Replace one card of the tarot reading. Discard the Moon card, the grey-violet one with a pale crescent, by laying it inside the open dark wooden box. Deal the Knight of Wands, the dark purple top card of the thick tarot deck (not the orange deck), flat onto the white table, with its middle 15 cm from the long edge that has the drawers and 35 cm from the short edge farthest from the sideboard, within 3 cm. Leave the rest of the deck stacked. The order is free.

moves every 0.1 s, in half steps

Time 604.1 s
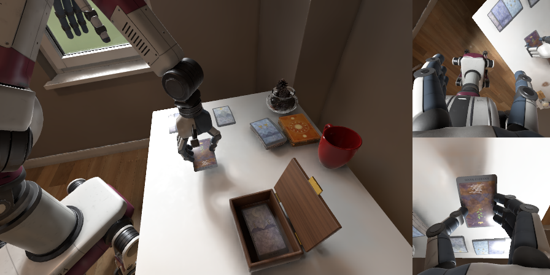C545 R476611348502600500402502482047t500466645i523531647m500530646r477530646e430489362 L414534391500600500580500440126t500576645i523426647m500426647r477426647e346490429

R447540475
R476546488499502502500e542510486
R496540499e541516490
R500528503
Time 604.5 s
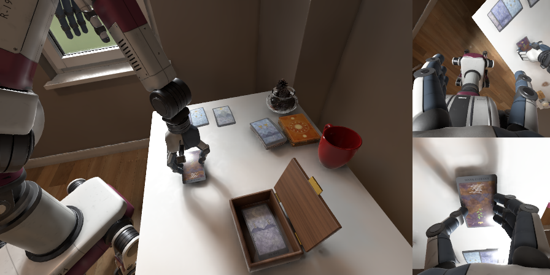C545 R469620345501600500401500485047t500466645i523531647m500530646r477530646e438490359 L414534391500600500580500440126t500576645i523426647m500426647r477426647e346491429

R500512500t500508498i500496499m500497499r500497499
Rt500503500i500501500m500502500r500502500
Rt500497500i500505500m500507500r500506500
R502502501t500494500i500506500m500507500r500507500
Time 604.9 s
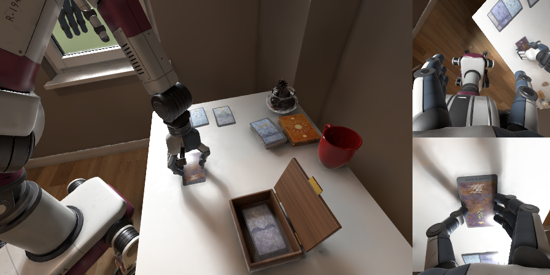C545 R469622345501600500401501485048t500466645i523532647m500532646r477532646e440491358 L414534390500600500580500440126t500576645i523426647m500426647r477426647e346491429

Rt500493500i500506500m500507500r500506500
Rt500495500m500504500
Rt500498500i500502500m500502500
hold
hold
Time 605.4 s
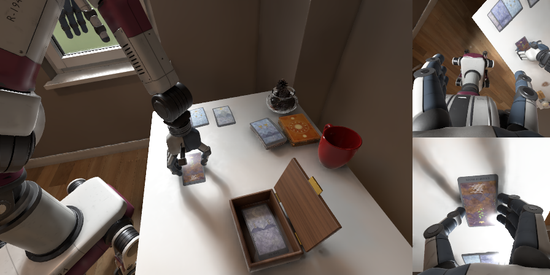C545 R469622345501600500401501485060t500460645i523538647m500538646r477538646e440491358 L414534391500600500580500440126t500576645i523426647m500426647r477426647e346491429

R500498500t500499500i500501500r500501500
R503490502t500494500i500506500m500506500r500506500
R508480503
R515460506
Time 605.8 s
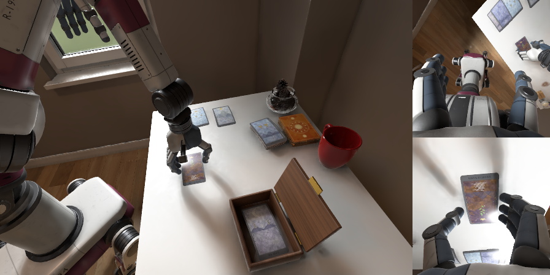C545 R471619345501600500401501485068t500456645i523542647m500543647r477542646e437490359 L414534391500600500580500440126t500576645i523426647m500426647r477426647e346491429

R521444508
R523436509
R521438508
R517452507
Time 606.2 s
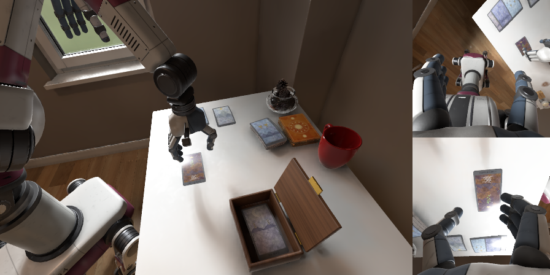C545 R475606347501600500401501485071t500455645i523543647m500544646r477544646e426487362 L414534390500600500580500440126t500576645i523426647m500426647r477426647e346491429

R511470505
R506486502
hold
hold
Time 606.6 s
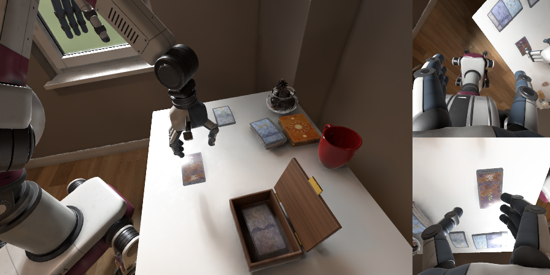C545 R476603347501600500401501485071t500455645i523543647m500544646r477544646e424487362 L414534390500600500580500440126t500576645i523426647m500426647r477426647e346491429

hold
hold
hold
hold
